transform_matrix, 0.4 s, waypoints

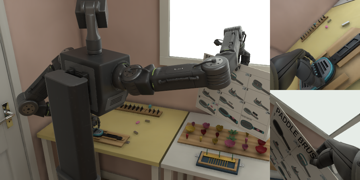R 558 -402 1282, 0 0 -100, 100 0 0, 0, tips 12 30 105, 16 42 105, 4 41 103, -11 37 102, -23 41 92. L 230 282 841, 0 -1 -100, -95 -33 0, 38, tips 12 -5 104, 13 -74 105, 5 -36 59, -9 -34 52, -19 -33 46. Base. Camera -708 -958 1758, 66 64 -40, 68 -73 -4
right matrix: 0.000 1.000 0.004 0.558 1.000 0.000 -0.003 -0.402 -0.003 0.004 -1.000 1.282; gripper: 0.000; thumb: 0.012 0.030 0.105; index: 0.016 0.042 0.105; middle: 0.004 0.041 0.103; ring: -0.011 0.037 0.102; little: -0.023 0.041 0.092
left matrix: 0.327 -0.945 0.000 0.230 -0.945 -0.327 -0.014 0.282 0.013 0.005 -1.000 0.841; gripper: 0.038; thumb: 0.012 -0.005 0.104; index: 0.013 -0.074 0.105; middle: 0.005 -0.036 0.059; ring: -0.009 -0.034 0.052; little: -0.019 -0.033 0.046
base: 0.000 0.000 0.000

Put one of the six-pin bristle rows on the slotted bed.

right matrix: 0.000 1.000 0.005 0.558 1.000 0.000 -0.004 -0.402 -0.004 0.005 -1.000 1.283; thumb: 0.011 0.045 0.099; index: 0.016 0.032 0.102; middle: 0.004 0.040 0.102; ring: -0.010 0.034 0.100
left matrix: 0.327 -0.945 0.000 0.231 -0.945 -0.327 -0.014 0.282 0.013 0.005 -1.000 0.859; gripper: 0.036; thumb: 0.013 -0.005 0.104; middle: 0.005 -0.036 0.062; ring: -0.008 -0.034 0.055; little: -0.017 -0.032 0.049
base: 0.000 0.000 0.001
